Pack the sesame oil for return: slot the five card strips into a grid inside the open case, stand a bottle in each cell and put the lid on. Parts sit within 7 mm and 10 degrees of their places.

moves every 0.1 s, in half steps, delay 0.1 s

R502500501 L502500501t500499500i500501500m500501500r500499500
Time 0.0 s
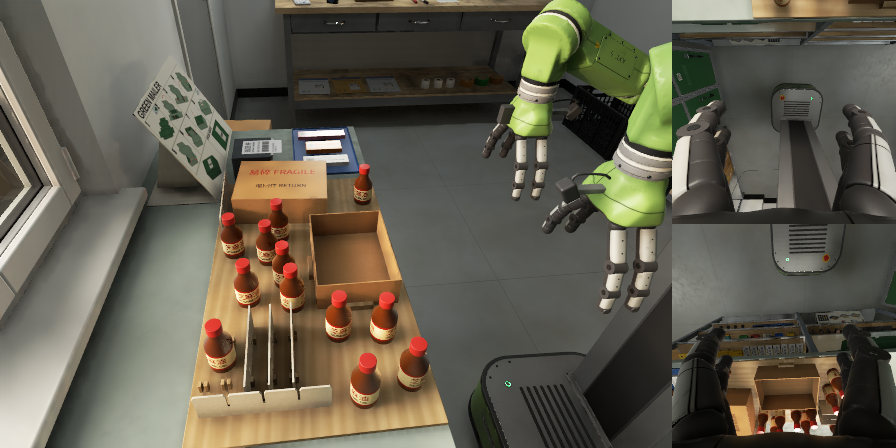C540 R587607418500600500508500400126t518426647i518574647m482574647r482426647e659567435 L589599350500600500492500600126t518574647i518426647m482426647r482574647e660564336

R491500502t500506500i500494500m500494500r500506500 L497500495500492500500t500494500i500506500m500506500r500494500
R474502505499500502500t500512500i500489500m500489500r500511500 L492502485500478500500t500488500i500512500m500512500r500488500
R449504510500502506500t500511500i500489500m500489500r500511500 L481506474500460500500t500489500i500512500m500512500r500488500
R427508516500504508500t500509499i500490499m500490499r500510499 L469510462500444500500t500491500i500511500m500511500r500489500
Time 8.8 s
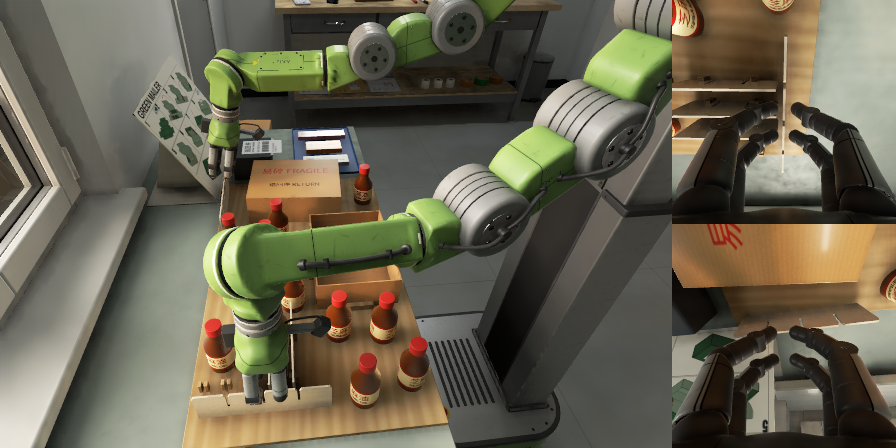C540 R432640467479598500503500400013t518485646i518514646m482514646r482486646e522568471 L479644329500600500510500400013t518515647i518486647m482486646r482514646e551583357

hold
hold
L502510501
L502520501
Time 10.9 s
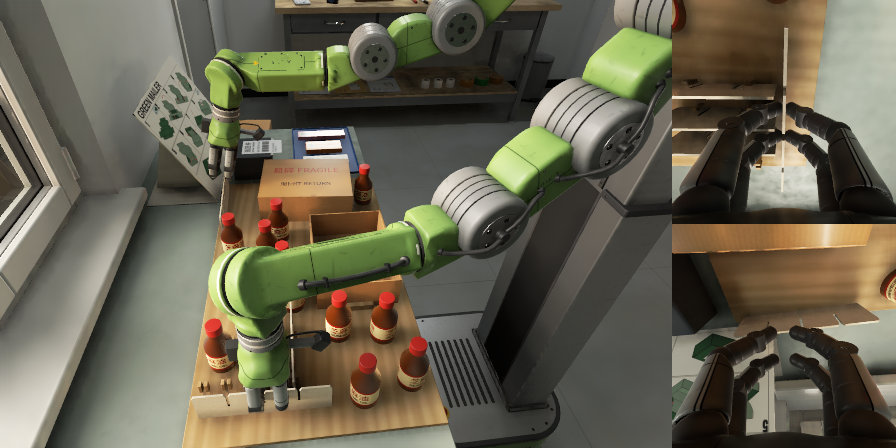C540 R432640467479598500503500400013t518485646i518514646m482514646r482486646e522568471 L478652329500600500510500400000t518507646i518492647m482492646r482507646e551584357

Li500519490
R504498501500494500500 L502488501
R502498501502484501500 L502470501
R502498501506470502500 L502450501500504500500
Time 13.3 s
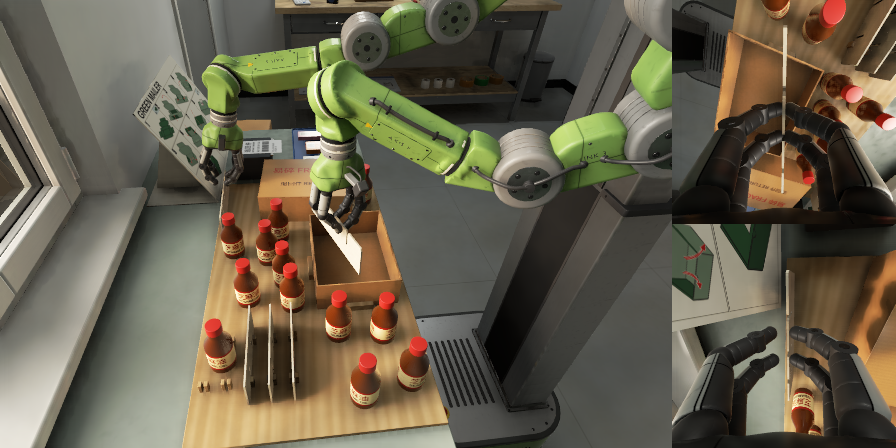C540 R431644467481598497597519514013t518485646i518514646m482514646r482486646e518563472 L504625402501600500409501458000t518506646i518493646m482493646r482507646e576583383

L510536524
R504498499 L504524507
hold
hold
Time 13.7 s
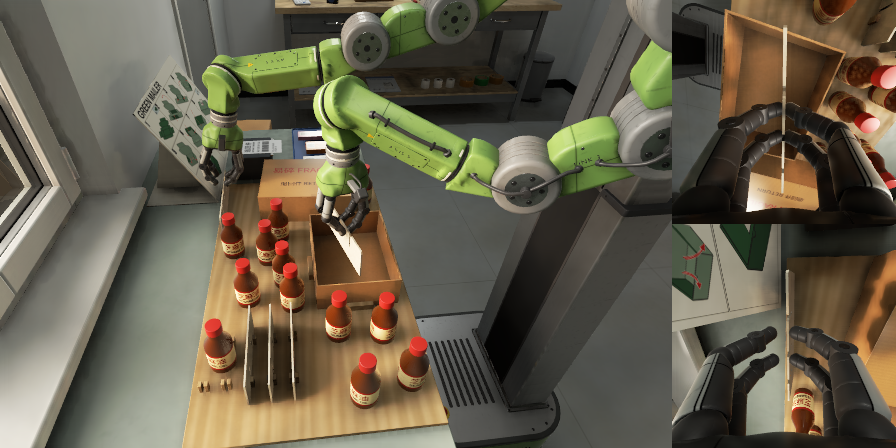C540 R431644467481598497597519514013t518485646i518514646m482514646r482486646e518563472 L506632407502600501407502464000t518506646i518493646m482493646r482507646e577587384

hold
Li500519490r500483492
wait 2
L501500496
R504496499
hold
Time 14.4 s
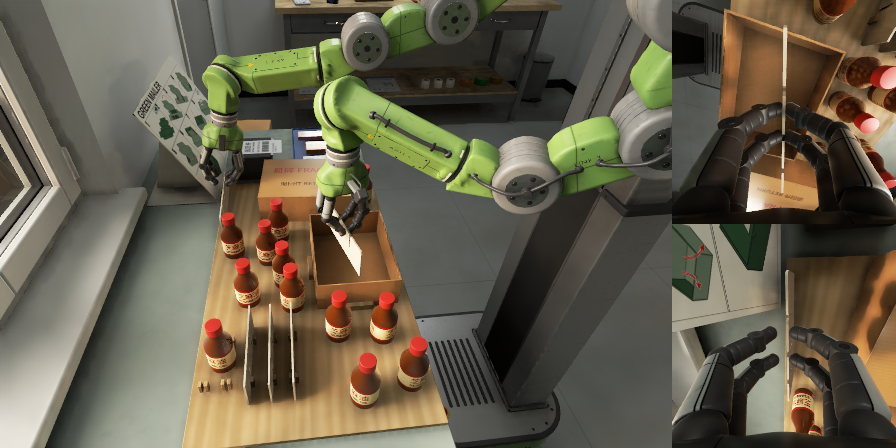C540 R431644467481598497597519514013t518485646i518514646m482514646r482486646e518563472 L506632407502600501407502463000t518506646i518493646m482493646r482507646e577587384

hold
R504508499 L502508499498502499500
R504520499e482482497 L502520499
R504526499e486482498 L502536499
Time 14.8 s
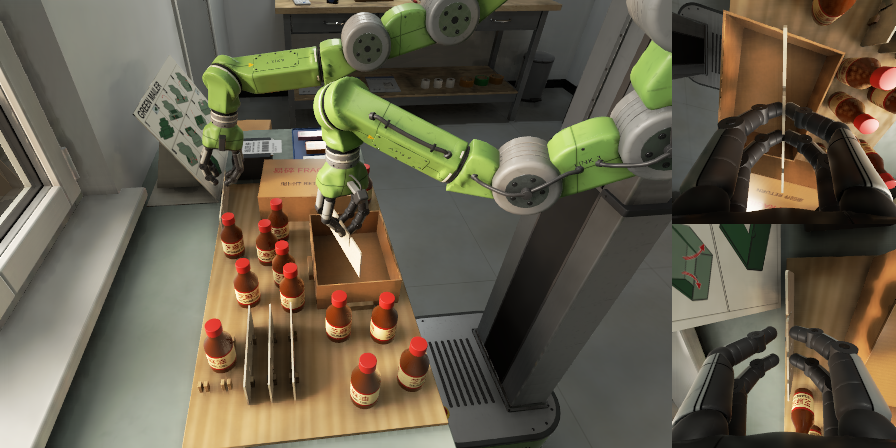C540 R431645467481598497597519514013t518485646i518514646m482514646r482486646e518563472 L506633407502600501407502464000t518506646i518493646m482493646r482507646e577588384

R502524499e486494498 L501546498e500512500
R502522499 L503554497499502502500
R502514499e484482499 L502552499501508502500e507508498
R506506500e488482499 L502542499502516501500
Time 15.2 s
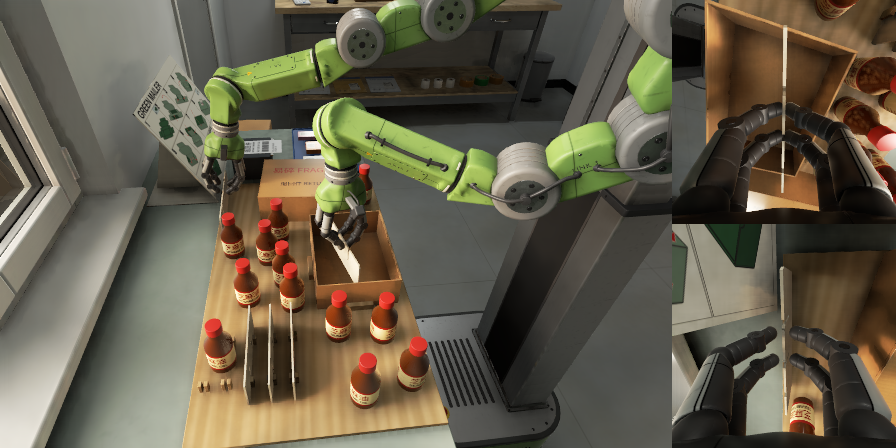C540 R431651467481598497597519514013t518485646i518514646m482514646r482486646e515561472 L506642407502600500406502465000t518506646i518493646m482493646r482507646e578590384

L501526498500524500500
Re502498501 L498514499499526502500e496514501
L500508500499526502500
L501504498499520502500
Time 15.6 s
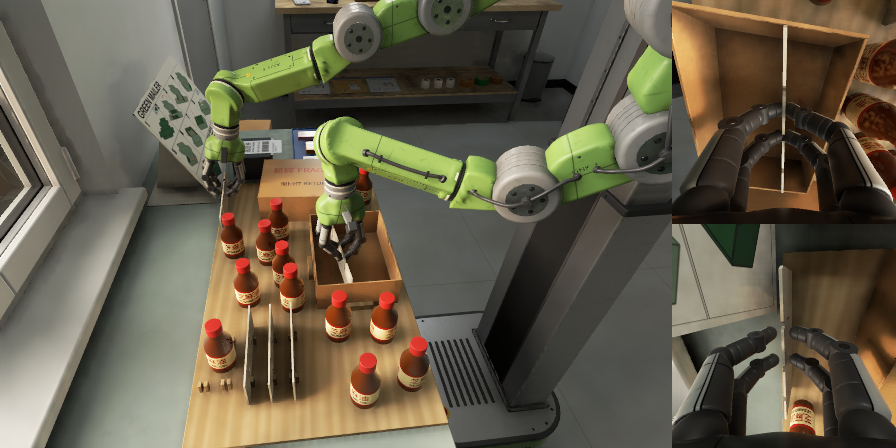C540 R431652467481598497597519514013t518485646i518514646m482514646r482486646e514559471 L506649406502600500402502479000t518506646i518493646m482493646r482507646e578592384

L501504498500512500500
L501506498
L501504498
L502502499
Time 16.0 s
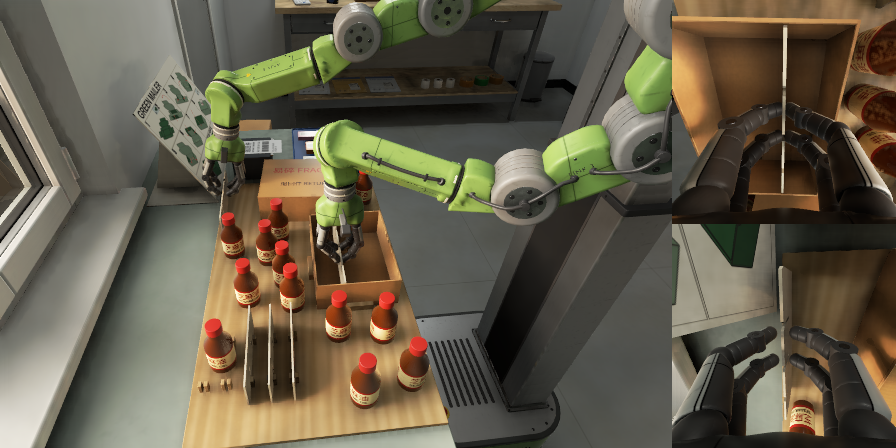C540 R431652467481598497597519514013t518485646i518514646m482514646r482486646e514559471 L505651406502600500401502490000t518506646i518493646m482493646r482507646e578593384

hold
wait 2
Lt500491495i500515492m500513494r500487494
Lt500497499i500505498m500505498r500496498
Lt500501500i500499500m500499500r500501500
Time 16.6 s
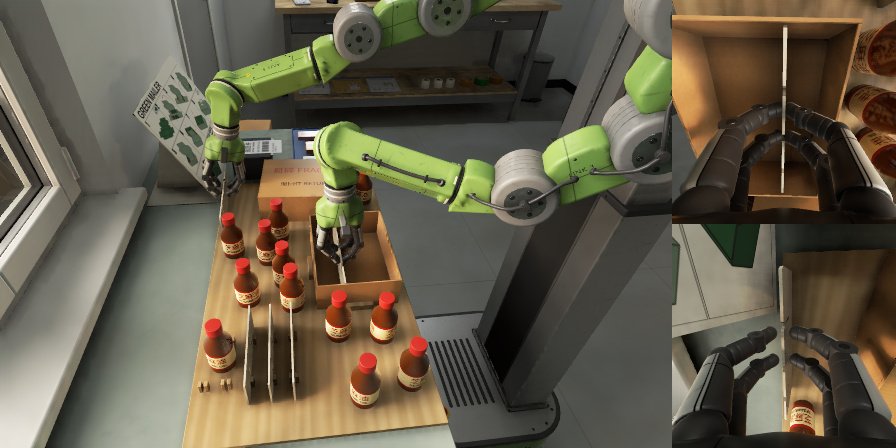C540 R431652467481598497597519514013t518485646i518514646m482514646r482486646e514559471 L505651406502600500401502489000t518506646i518493646m482493646r482507646e578593384

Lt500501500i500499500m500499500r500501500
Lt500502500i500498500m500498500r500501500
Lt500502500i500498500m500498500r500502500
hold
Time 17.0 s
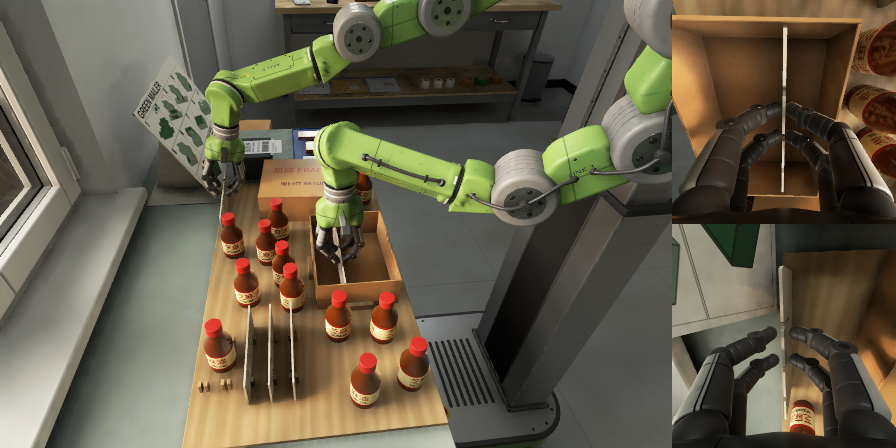C540 R431652467481598497597519514013t518485646i518514646m482514646r482486646e514559471 L505651406502600500401502489002t518509646i518491647m482491646r482509646e578593384

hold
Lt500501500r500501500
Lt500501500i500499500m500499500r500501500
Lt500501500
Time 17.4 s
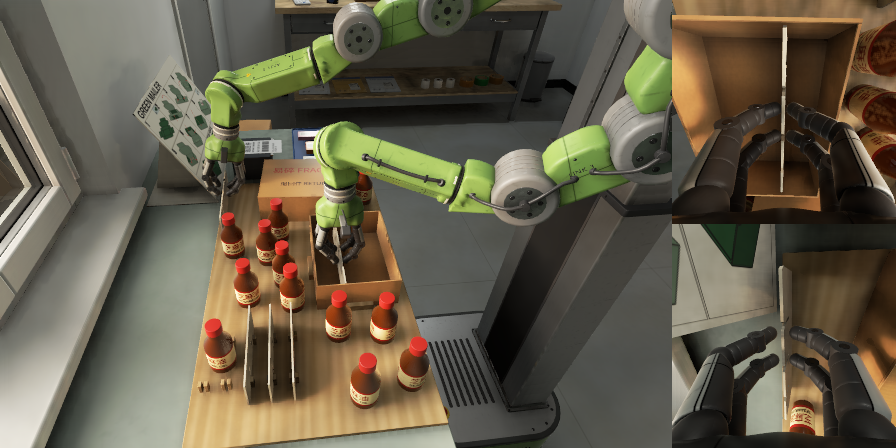C540 R431652467481598497597519514013t518485646i518514646m482514646r482486646e514559471 L505651406502600500401502489005t518510646i518489647m482489646r482510646e578593384

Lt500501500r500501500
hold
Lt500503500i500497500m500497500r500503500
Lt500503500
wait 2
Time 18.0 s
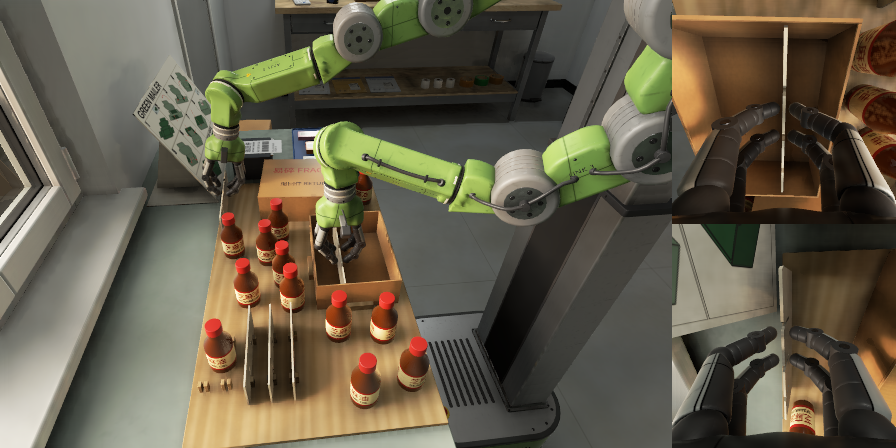C540 R431652467481598497597519514013t518485646i518514646m482514646r482486646e514559471 L505651406502600500401502489011t518513646i518487647m482487646r482513646e578593384

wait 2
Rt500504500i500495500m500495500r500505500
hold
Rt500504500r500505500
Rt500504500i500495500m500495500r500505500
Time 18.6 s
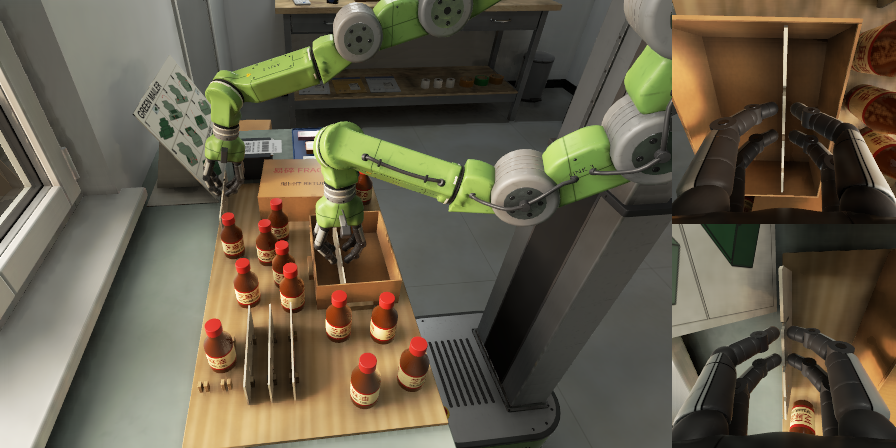C540 R431652467481598497597519514005t518489646i518510647m482510647r482490647e514559471 L505651406502600500401502489013t518514646i518486647m482486646r482514646e578593384

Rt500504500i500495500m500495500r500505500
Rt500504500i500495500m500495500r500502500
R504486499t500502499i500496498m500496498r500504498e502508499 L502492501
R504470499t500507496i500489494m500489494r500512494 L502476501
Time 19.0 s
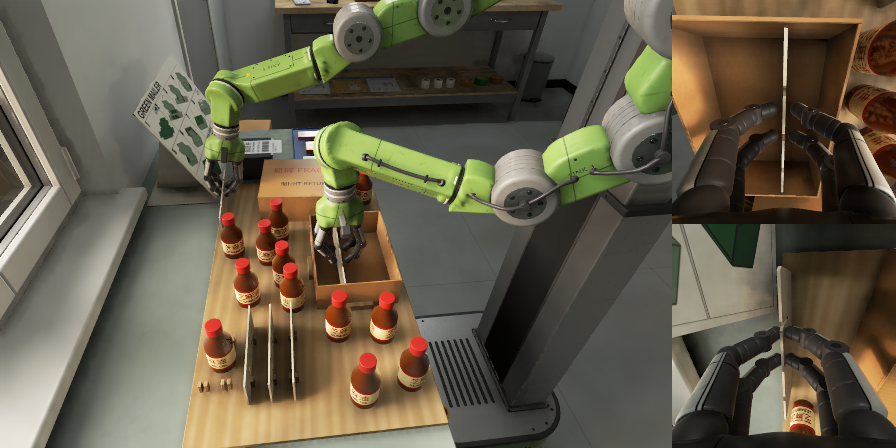C540 R431652467481598497597519514000t518491647i518508647m482508648r482491647e514559471 L505651406502600500401502489013t518514646i518486647m482486646r482514646e578593384

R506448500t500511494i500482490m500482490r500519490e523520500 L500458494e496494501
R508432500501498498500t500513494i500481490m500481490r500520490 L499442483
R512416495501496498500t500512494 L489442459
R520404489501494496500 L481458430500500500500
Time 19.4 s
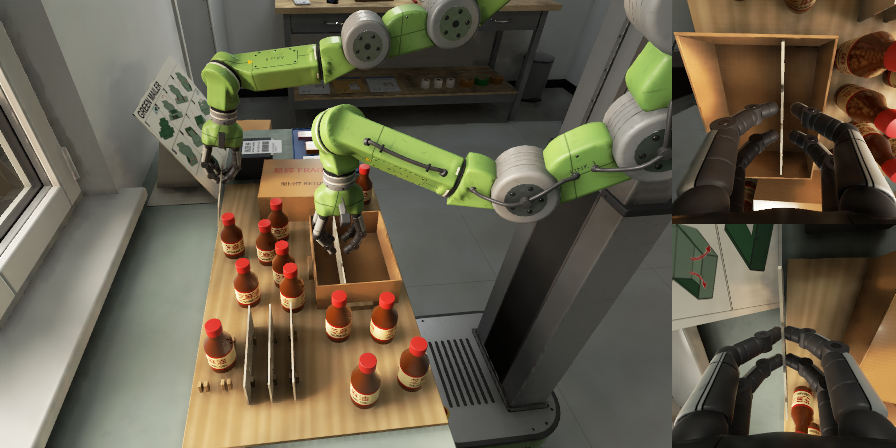C540 R431640467482598497597519515000t518493646i518506646m482507646r482493646e518562472 L504641404501600500401501489013t518514646i518485647m482486646r482514646e578591384

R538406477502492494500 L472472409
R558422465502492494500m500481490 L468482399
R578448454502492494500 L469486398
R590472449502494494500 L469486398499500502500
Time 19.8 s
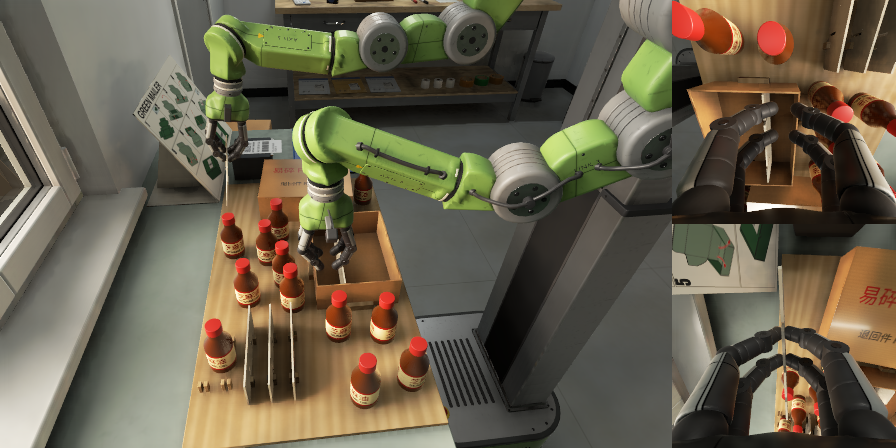C540 R440623461484599497597517520000t518493646i518506646m482507646r482493646e526563470 L498636385501600500401501489013t518514646i518485647m482486646r482514646e574588380

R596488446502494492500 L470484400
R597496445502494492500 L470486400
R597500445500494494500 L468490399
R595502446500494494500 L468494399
